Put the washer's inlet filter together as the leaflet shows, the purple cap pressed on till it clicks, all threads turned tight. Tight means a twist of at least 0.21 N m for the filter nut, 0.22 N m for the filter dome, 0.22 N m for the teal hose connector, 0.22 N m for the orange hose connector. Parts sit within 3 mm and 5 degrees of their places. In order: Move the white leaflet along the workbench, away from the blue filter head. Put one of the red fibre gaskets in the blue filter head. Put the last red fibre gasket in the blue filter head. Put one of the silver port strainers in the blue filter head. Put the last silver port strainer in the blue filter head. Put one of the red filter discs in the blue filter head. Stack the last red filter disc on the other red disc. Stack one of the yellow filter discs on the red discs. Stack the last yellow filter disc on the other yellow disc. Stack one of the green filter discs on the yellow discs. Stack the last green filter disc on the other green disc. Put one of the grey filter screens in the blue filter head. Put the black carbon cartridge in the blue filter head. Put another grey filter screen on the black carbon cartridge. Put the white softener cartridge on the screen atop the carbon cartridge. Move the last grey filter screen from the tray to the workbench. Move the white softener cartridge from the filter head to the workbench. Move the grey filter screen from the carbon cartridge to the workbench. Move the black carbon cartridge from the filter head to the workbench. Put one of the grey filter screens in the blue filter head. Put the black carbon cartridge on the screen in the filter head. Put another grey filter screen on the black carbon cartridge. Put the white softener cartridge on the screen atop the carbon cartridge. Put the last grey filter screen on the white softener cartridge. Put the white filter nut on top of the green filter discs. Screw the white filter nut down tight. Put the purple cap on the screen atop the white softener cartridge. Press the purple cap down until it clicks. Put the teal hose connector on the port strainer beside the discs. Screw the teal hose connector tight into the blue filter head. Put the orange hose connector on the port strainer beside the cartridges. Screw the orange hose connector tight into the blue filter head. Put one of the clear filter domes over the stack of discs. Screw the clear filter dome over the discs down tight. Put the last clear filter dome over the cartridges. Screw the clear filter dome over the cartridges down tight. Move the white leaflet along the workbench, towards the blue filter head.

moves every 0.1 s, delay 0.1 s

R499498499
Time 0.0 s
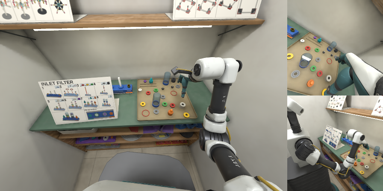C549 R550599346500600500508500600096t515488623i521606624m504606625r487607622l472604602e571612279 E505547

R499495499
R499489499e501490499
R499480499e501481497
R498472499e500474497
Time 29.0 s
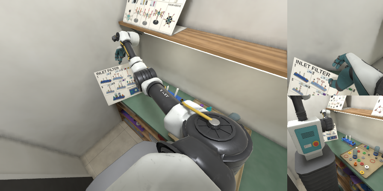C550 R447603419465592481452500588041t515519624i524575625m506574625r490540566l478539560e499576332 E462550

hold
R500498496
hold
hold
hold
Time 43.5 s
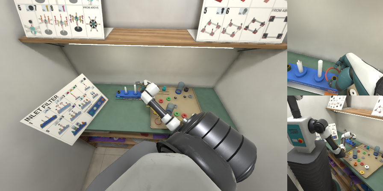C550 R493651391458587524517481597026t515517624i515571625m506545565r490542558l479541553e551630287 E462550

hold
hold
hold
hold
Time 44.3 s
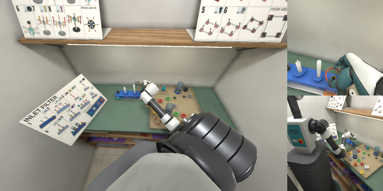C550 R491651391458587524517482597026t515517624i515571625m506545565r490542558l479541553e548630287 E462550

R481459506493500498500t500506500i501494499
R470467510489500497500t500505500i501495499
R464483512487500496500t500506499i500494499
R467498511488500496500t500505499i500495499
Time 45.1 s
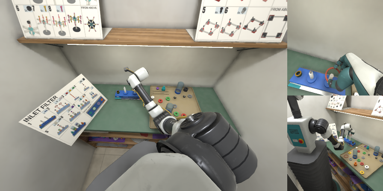C550 R477639395463593506517500599026t515517624i515570625m506545565r490542558l479541553e525625301 E462550

hold
hold
hold
hold
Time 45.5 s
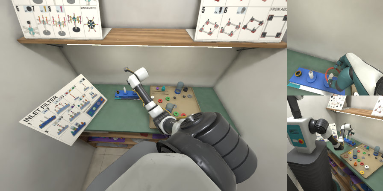C550 R477639396463593506517500599026t515517624i515570625m506545565r490542558l479541553e525625301 E462550

hold
R500498498
hold
R500498498
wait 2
R499501499500500504500
R499503500500500507500
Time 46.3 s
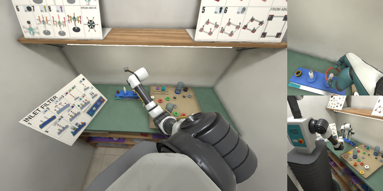C550 R477639395463593506517500599026t515517624i515570625m506545565r490542558l479541553e525625301 E462550

R500504500500500506500
R500506499
R500513498501500502500
R500521498501500502500
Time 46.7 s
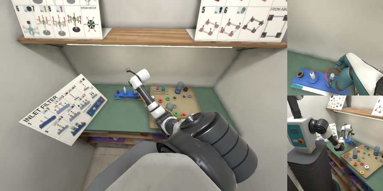C550 R476642396457590506517501599026t515517624i515570625m506545565r490542558l479541553e528626300 E462550

R501526499501500503500
R501529499501500504500
R502530498501500504500
R502529498501500503500
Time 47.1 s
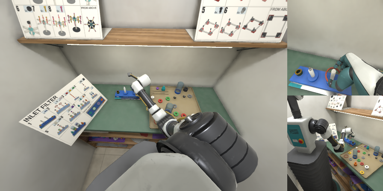C550 R476653396453588507517501599026t515517624i515570625m506545565r490542558l479541553e531628296 E462550

R501525498501501503500
R500520499
R500514499500500502500
R500510499
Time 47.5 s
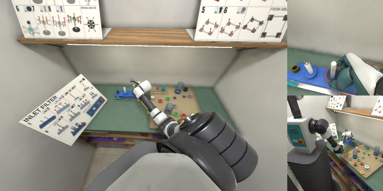C550 R477663396450586508517501598026t515517624i515570625m506545565r490542558l479541553e531629294 E462550

R500506499
R499503498
R498500499501500499500
R497499499500500497500
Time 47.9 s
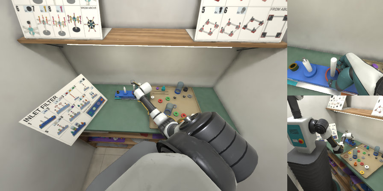C550 R477665396449586507517501599026t515517624i515570625m506545565r490542558l479541553e531629294 E462550

R497499500499500494500
R497500499499500492500
R499501499499500494500
R499502499
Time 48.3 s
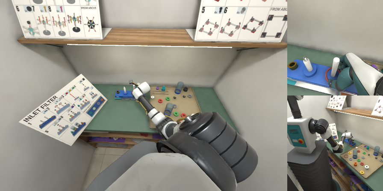C550 R476666396456589507517501599026t515517624i515570625m506545565r490542558l479541553e527629295 E462550

R500502499
hold
Rt500507500i501494499
Rt500509499i501492498m500500499r500501499l500501499
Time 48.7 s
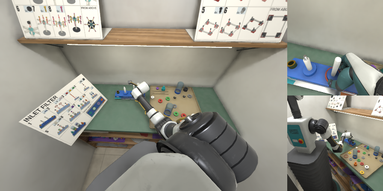C550 R476667396457590506517501599026t516516624i515570625m506545565r490542558l479541553e527629295 E462550

Rt500510499i501491498
Rt500508499i501493499
Rt499500500i500504500m500499504r500500502l500500501
Rt499491500i499515500m500498508r500498506l501498506
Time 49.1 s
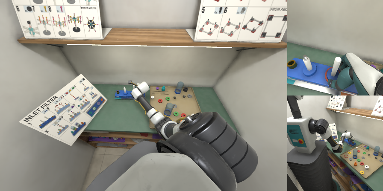C550 R476667396457590506517501599026t516517624i516571625m506544565r490543557l478542552e527629295 E462550

Rt499488500i499519500m500499509r500498508l501498507
Rt499487500
Rt500494500r500499503l500499502
Rl500500501
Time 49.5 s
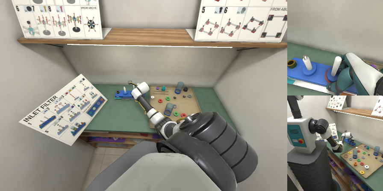C550 R476667396457590506517501599048t515503625i515589625m506543574r490540565l479539559e527629295 E462550

Rt500501500l500500501
R500489499
R500472499
R500456499
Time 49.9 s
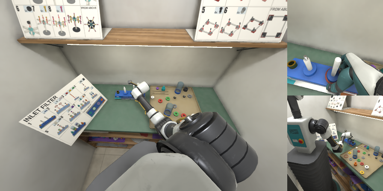C550 R476663396457590506517501599047t515504624i515589625m506543574r490540566l479539560e528628295 E462550

R500447499
R503450494500501499500
R509459485500504499500
R518476471500505499500
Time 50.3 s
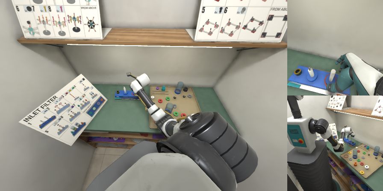C550 R478645394458590508519501598047t515504625i515589625m506543574r490540566l479539560e530627297 E462550

R527495460500506499500
R533508452500506498500
R534514450499505499500
R534516450499505499500
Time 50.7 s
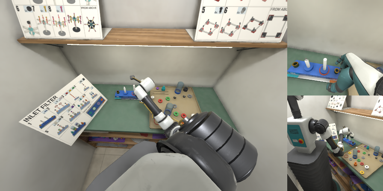C550 R490646377460591511527500596047t515504625i515589625m506543574r490540566l479539560e544632285 E462550

R534517451499505499500
R533517451500504499500
R532517451500504499500
R532518451499504499500
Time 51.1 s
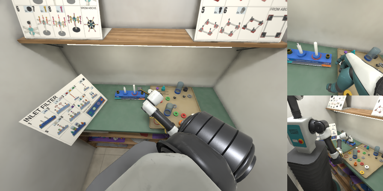C550 R502652361461591513532500595047t515504625i515589625m506543574r490540566l479539560e558631272 E462550

R532518452499505499500
R532518452499505498500
R532518452499505498500
R530517455500506499500
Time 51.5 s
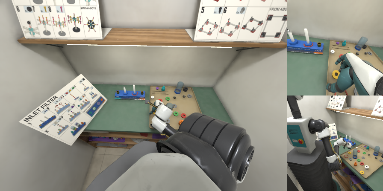C550 R515659343464592515539500592047t515504625i515589625m506543574r490540566l479539560e573624254 E462550

R526515461500507499500
R517510473499506499500
R507505487499503499500
hold
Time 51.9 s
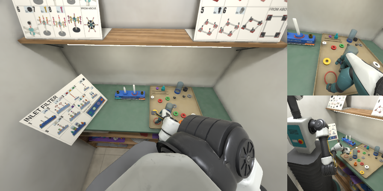C550 R525665329466593517546500589047t515504625i515589625m506543574r490540566l479539560e580616238 E462550

R499500500
hold
hold
hold
hold
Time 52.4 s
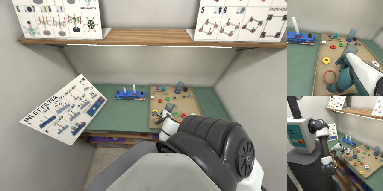C550 R525665329467593517546500589047t515504625i515589625m506543574r490540566l479539560e581615237 E462550

hold
R497500501
R497500502
hold
hold
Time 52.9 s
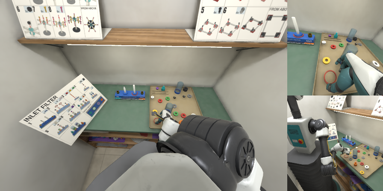C550 R525665329467593517546500589047t515504625i515589625m506543574r490540566l479539560e580616237 E462550

hold
hold
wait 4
R498510500
R498521500
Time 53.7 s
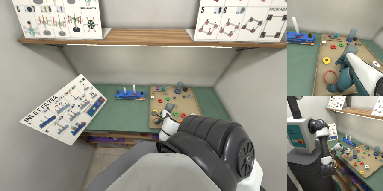C550 R525666329467593517546500589047t515504625i515589625m506543574r490540566l479539560e579616236 E462550

R498525500
R498522500
R499517500
R499514500
